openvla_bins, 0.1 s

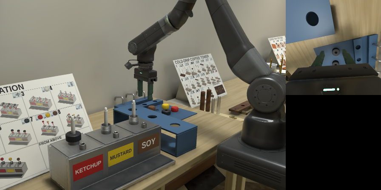R 10 2 1377, -1 96 27, -60 -22 77, 60. Base. Camera 503, 1 -96 -28

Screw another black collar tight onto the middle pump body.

136 137 140 129 127 127 139 128 128 128
